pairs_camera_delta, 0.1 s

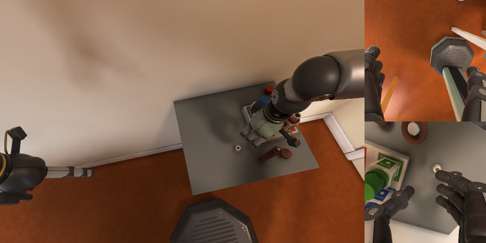R 249 42 586, 6 41 91, -77 60 -22, 34, tips 0 -26 145, 23 24 146, 0 25 147, -23 24 147. L -308 145 427, 6 41 91, 97 -22 4, 126, tips 0 76 145, 23 -74 147, 0 -74 147, -23 -74 147. Base. Camera 707, -6 -41 -91

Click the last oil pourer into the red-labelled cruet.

R: position x=-19 y=+30 z=+42 rotation rx=+0.6 ry=+0.9 rz=+1.8 grip=-1 thumb thumb_x=+0 thumb_y=-1 thumb_z=+0 index index_x=+0 index_y=+1 index_z=+0 middle middle_x=+0 middle_y=-1 middle_z=+0 ring ring_x=+0 ring_y=+1 ring_z=+0 | L: position x=+0 y=+0 z=+0 | base forward=+0 left=+0 turn_left=+0.0
